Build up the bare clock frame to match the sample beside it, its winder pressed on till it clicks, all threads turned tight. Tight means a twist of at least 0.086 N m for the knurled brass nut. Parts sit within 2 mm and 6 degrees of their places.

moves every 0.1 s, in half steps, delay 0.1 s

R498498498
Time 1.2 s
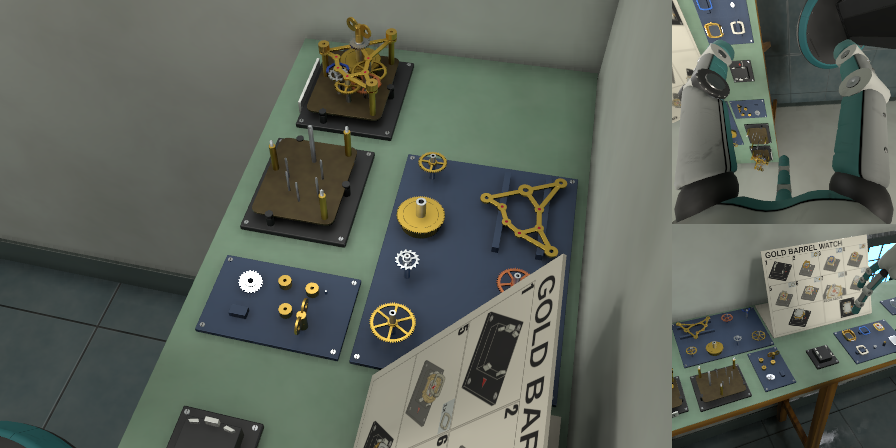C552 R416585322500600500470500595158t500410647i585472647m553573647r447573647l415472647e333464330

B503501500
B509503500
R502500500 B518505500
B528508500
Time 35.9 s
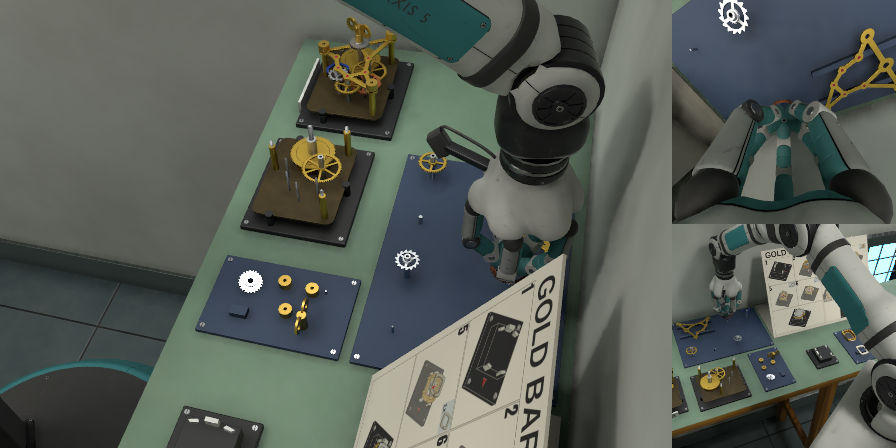C552 R536657363500600500600500495003t500490645i510497646m506508646r495507645l491497645e448537364

R420480551
R416484552
R416484552
R416486552
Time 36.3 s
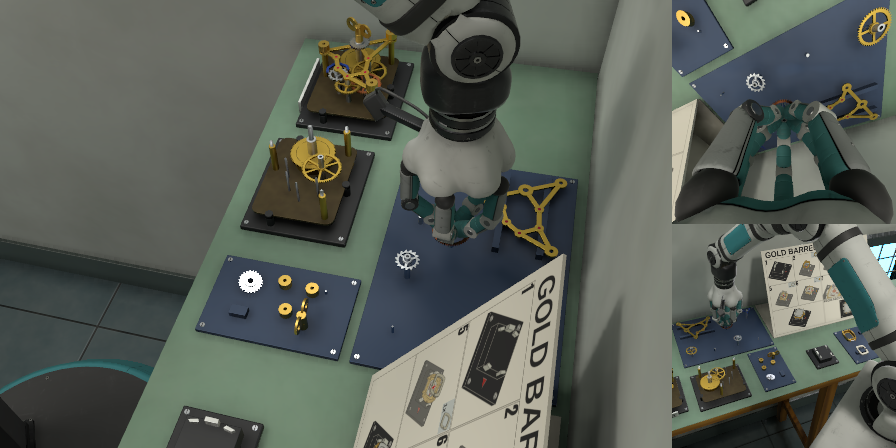C552 R519654374501600500600499496003t500490645i510497646m506508646r495507645l491497645e439524369

R416486550
R416484550
R416484552
R420486551
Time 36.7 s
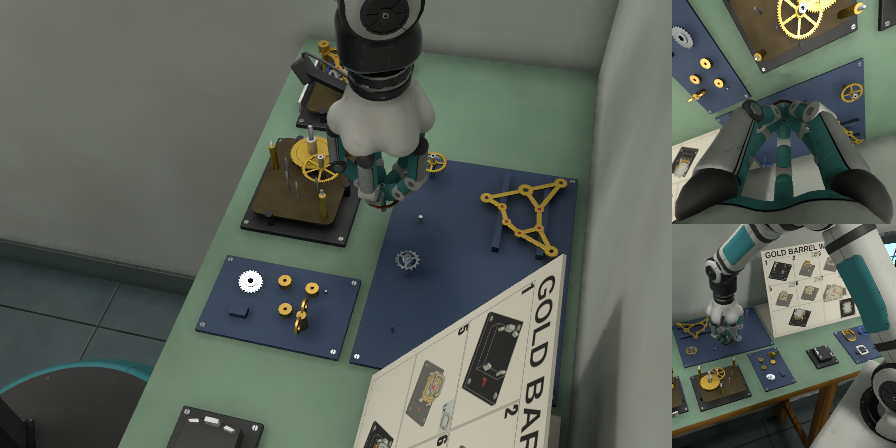C552 R500651385501600500600499496003t500490645i510497646m506508646r495507645l491497645e429514374

R427490545
R444496532i496502497m497495496r502497498l505501497
R463500519
R481504509
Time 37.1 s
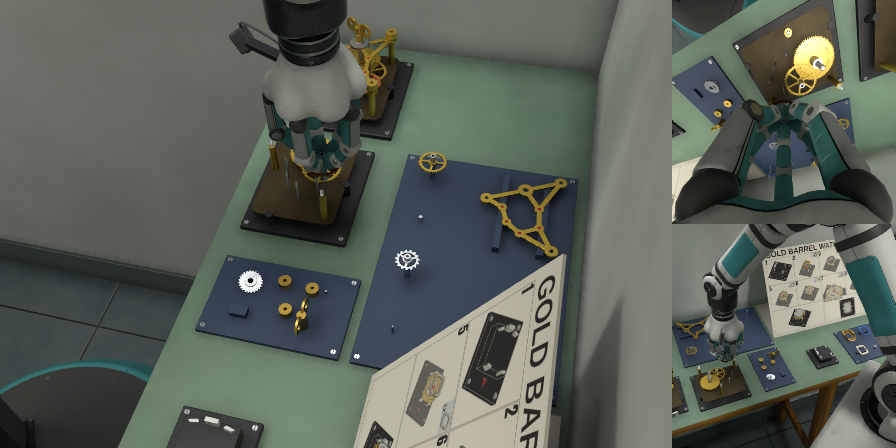C552 R486649394500600500600500496003t500490645i510497645m505508645r495507645l491497645e422509378

R494504502500502500500
hold
hold
hold
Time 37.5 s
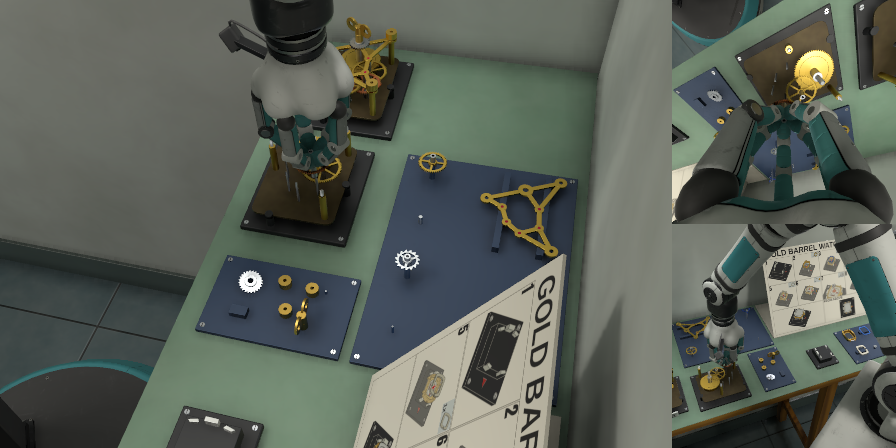C552 R485650395500600500600500495003t500490645i510497645m506508645r495507645l491497645e422509378

R500500498
R500502500i496500498
R500506500
R500508500
R500508498
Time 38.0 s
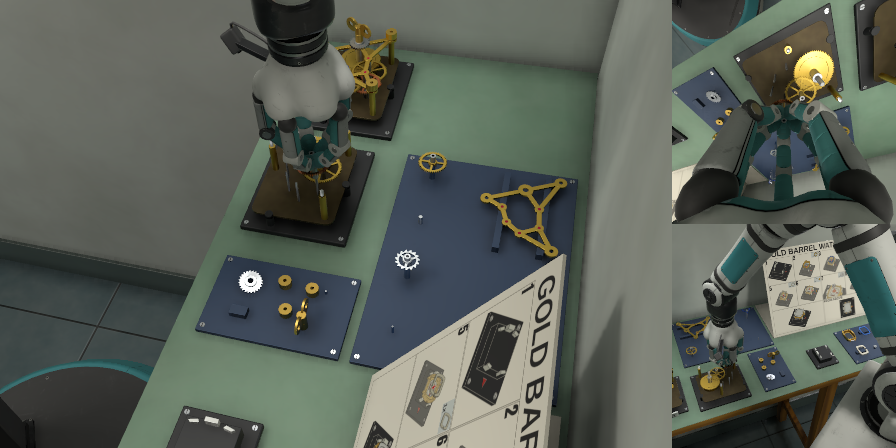C552 R485652395500600500600500495003t500490645i510497645m506507645r495507645l491497645e423510378

R498506498
hold
hold
hold
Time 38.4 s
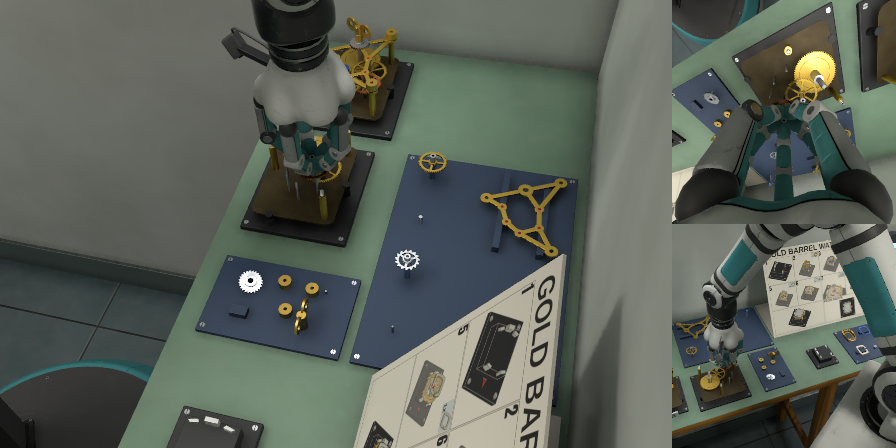C552 R485653395500600500600500495003t500490645i510497645m506507645r495507645l491497645e424510379

R500506498
R500516498
R498526498
R498530498
R498522498
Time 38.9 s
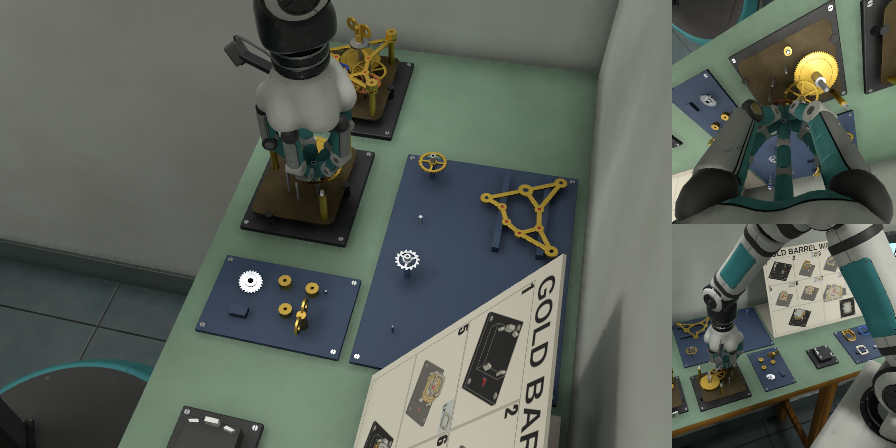C552 R485657395500600500600500495003t500490645i510497645m506507645r494507645l491497645e427513379

R498512498i498501499m498496498r501498499l504501498
Rt500501499i499500499m499499499r500499499l501500499
Rt500499500i501500500m500501500r500501500l499500500
hold
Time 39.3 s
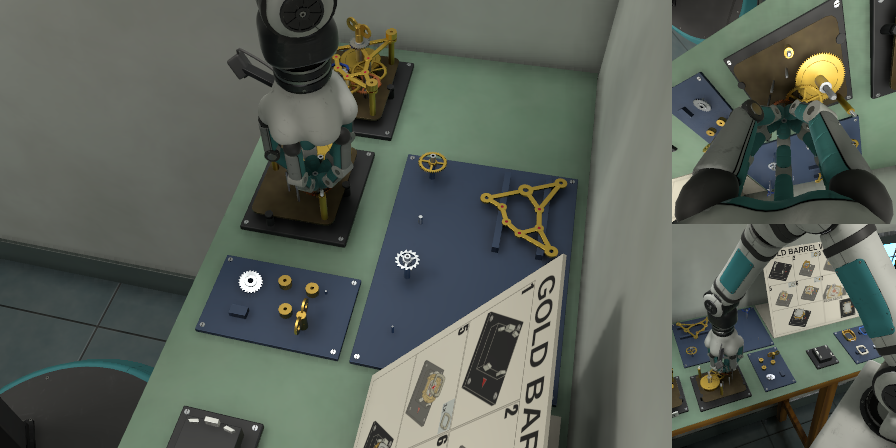C552 R486660395500600500600500495004t500489645i510497645m506508645r494507645l491497645e428514380

Rt500499500m501500500r500501500
hold
hold
hold
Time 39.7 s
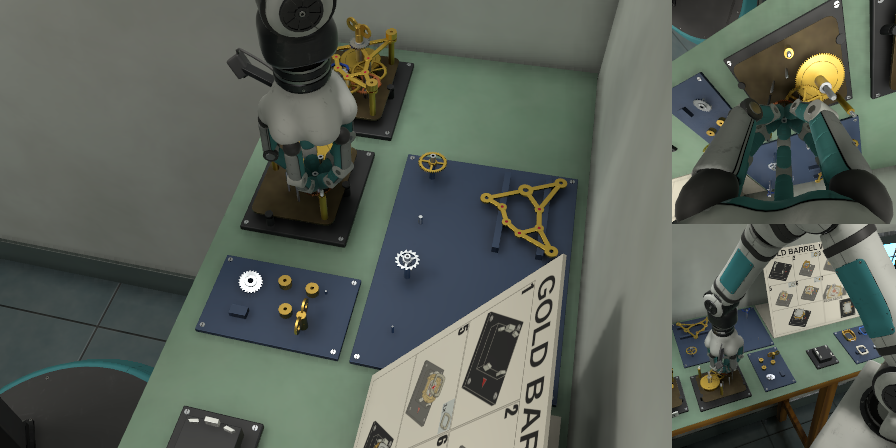C552 R486660395500600500600500495007t500488645i511496645m507509645r494509645l489497646e428514380

hold
R498492498l500499500
R498484498t500499500i501500500m500501500r500501500l498499500
R498472498t500499501i501500501m501501501r500502501l497499501
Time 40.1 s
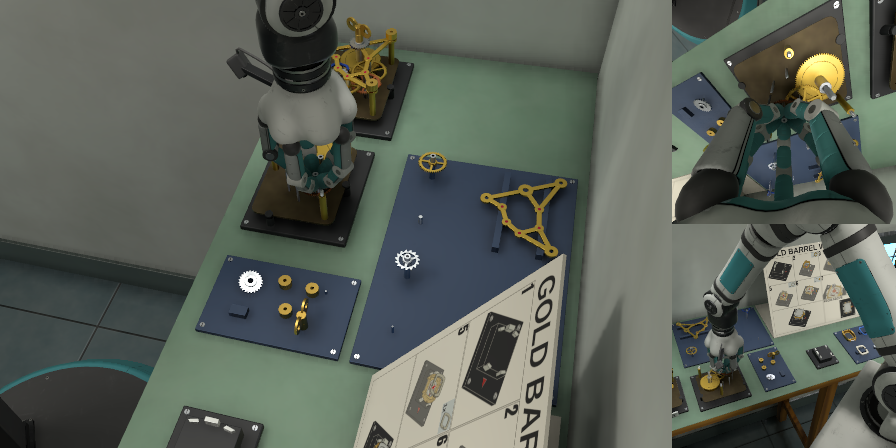C552 R485659395500600500600500495008t500488645i512496645m507510646r493509645l489497646e427513379

R502462500t500497501i503499501m502503501r499503501l496498501
R512462503500498500500r499503501
R524470504r498502500
R538482507500496500500t500496500i504499500m502503500r497504500l497499500
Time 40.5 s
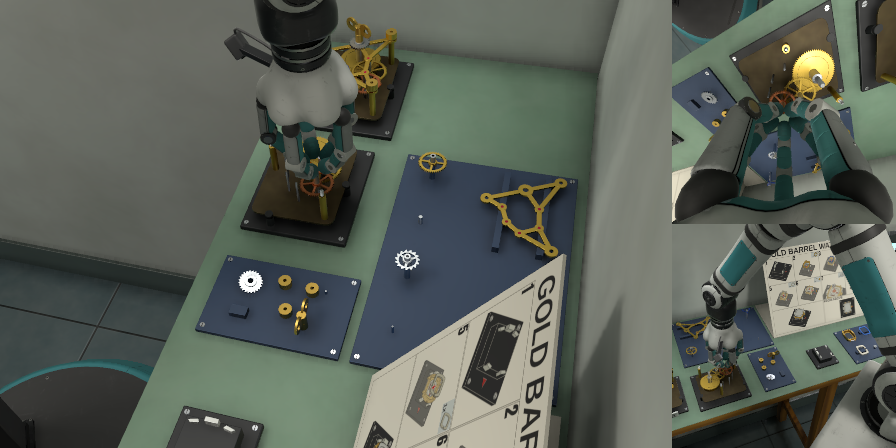C552 R487652396500600500600500496014t500485646i514495646m509512647r492512646l485495647e424511379

R547494511500496500500t500498500i502499500m501502500r498502500l499500500
R551500512500496500500t500496500i504498500m503504500r497504500l496499500
R553500512502494500500t500498500i502499500m501502500r498502500l498499500
R551502512502494500500t500495500i505499500m503504500r497504500l495498500
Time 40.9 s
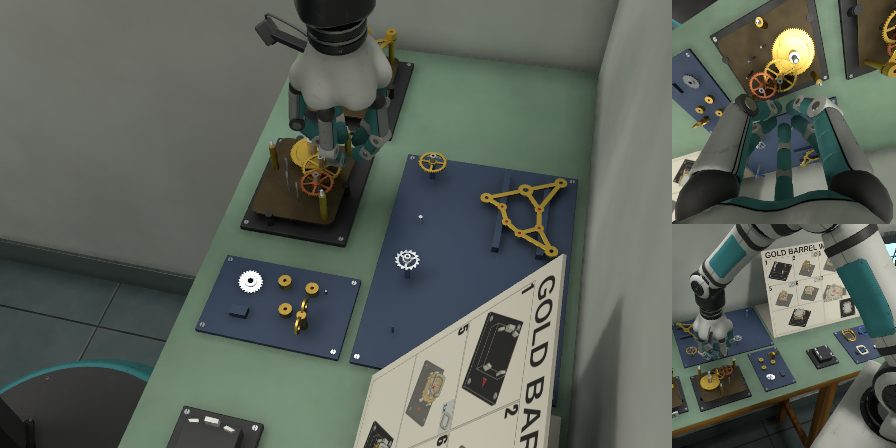C552 R498651398500600500600500499021t500481646i518494646m511515647r489515646l483494646e430516380

R551504512500496500500t500498500i502500500m501502500r498502500l498499500
R553506512500496498500t500496500i504499500m503504500r497504500l495499500
R553506512500494498500t500498500i502499500m501502500r499502500l498499500
R551506512t500495500i505498500m503504500r497504500l495498500
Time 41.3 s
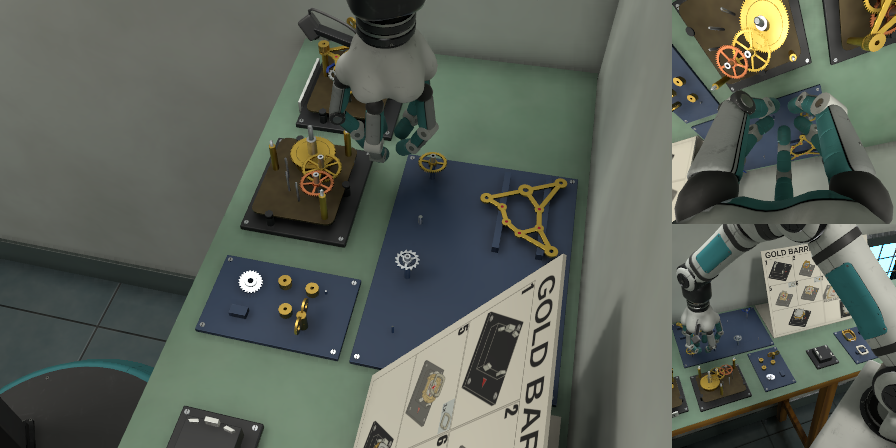C552 R510652401500600500600500503030t500477646i521493646m513518646r487518646l479493646e436523382

R549508511500496500500t500498500i502499500m501502500r499502500l498499500
R538510509500496500500t500496500i505498500m503504500r497504500l495499500
R526512506t500495500i506498500m504505500r496504500l495498500
R514510501500498498500m503504500
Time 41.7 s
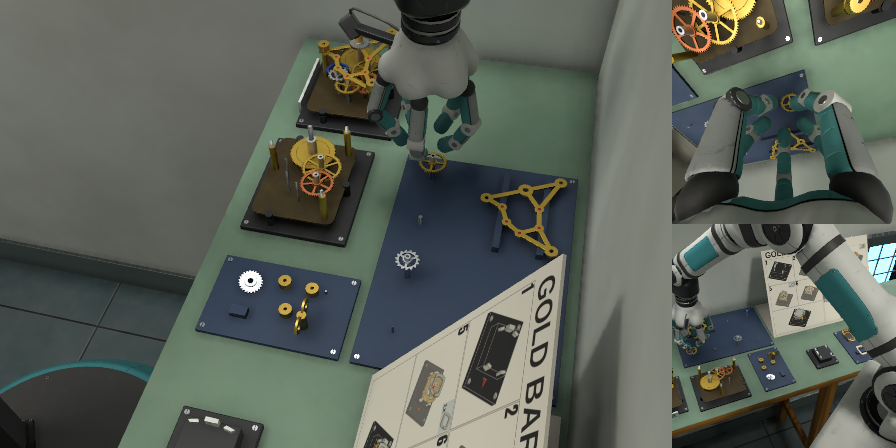C552 R519654404499600500600501506038t500473646i525492646m516522646r484522646l474492646e442530383

R504508498l497499500
hold
hold
hold
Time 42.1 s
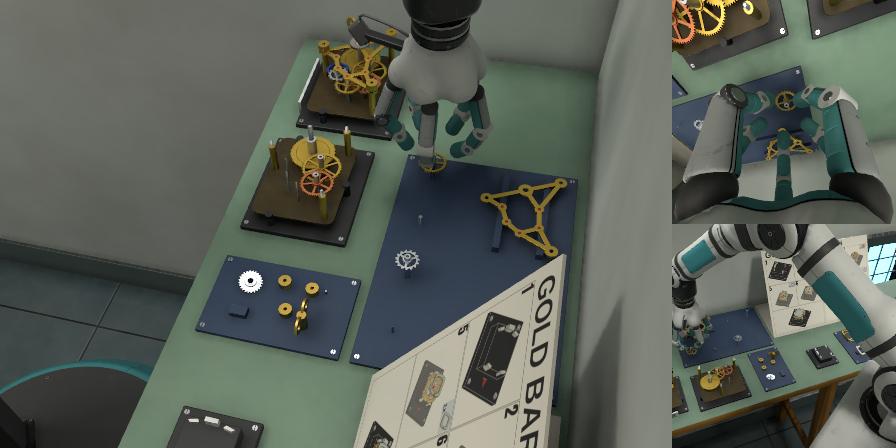C552 R521656404500600500600500506046t500469646i530490646m518525647r481525646l471490646e442531383

R498502500m500499500r500501500
R498504500t500505498i493502497m495493497r505495498l507503497
R498508500t500501500i499500500m499499500r500500501l501500500
R500510500t500503501i497501501m498498501r502498501l503501501
R500510502t500502501m499499501r501498501
